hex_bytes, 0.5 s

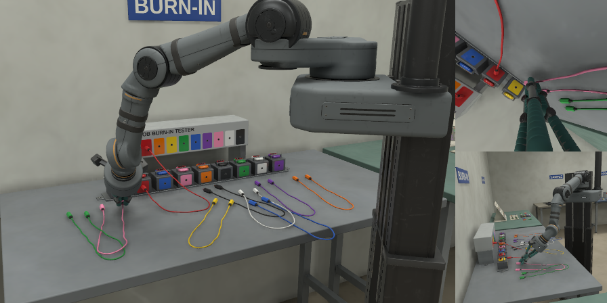R -314 494 1242, -21 70 68, 20 72 -67, 8. Base. Camera 526, 0 26 96, 100 0 0

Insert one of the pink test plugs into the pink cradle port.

BCA64853A801749750FFE800800800
